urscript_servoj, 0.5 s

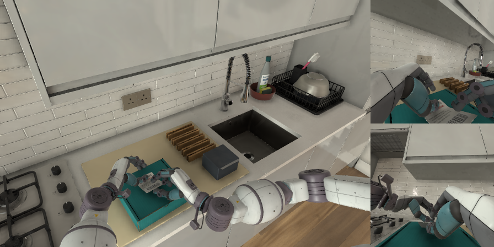R joints 70 9 -80 104 -38 -65 109, 679 314 117, 65 58 -49, 67 -14 73, 7, tips 21 38 153, 24 75 155, 9 55 92. L joints 61 66 -47 91 -45 28 153, 775 333 100, 17 -74 -65, -90 15 -41, 27, tips 24 -36 152, 30 -83 154, 6 -84 154. Torso joints 491. Camera 129 511 837, 69 -39 -60, -48 -88 2
servoj([1.2179, 0.1572, -1.3979, 1.8085, -0.6676, -1.1300, 1.9002]) # right
rq_move(241) # right
set_thumb([0.021, 0.038, 0.153]) # right
set_index([0.024, 0.075, 0.155]) # right
set_middle([0.009, 0.055, 0.092]) # right
servoj([1.0654, 1.1460, -0.8282, 1.5906, -0.7815, 0.4891, 2.6680]) # left
rq_move(197) # left
set_thumb([0.024, -0.036, 0.152]) # left
set_index([0.030, -0.083, 0.154]) # left
set_middle([0.006, -0.084, 0.154]) # left
set_torso([0.491])

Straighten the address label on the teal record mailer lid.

servoj([1.2193, 0.1552, -1.3961, 1.8028, -0.6664, -1.1258, 1.9010]) # right
servoj([1.0599, 1.1379, -0.8282, 1.5843, -0.7806, 0.4868, 2.6583]) # left
rq_move(183) # left
set_thumb([0.019, -0.030, 0.154]) # left
